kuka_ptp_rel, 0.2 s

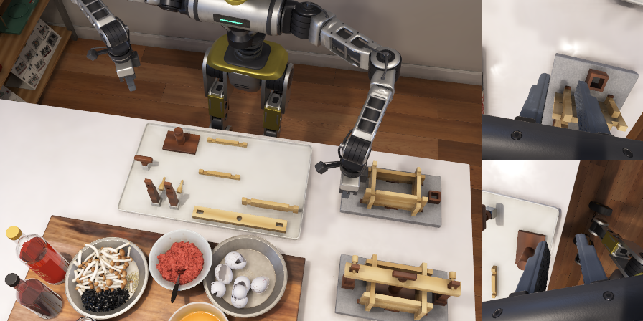R joints 139 62 -124 121 -66 89 -70, 350 -260 223, 0 0 -100, -84 -54 0, 32. L joints 104 63 -106 72 -83 89 -75, 489 457 137, 0 1 -100, -99 -11 0, 31. Torso joints 482. Base. Camera 1197 418 1432, -48 -19 -86, -30 95 -4

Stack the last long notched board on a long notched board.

R: PTP_REL {A1 -0.02, A2 -0.05, A3 0.00, A4 0.02, A5 0.00, A6 -0.03, A7 0.05}
L: PTP_REL {A1 -1.32, A2 -4.09, A3 1.00, A4 2.94, A5 0.22, A6 -0.89, A7 7.00}
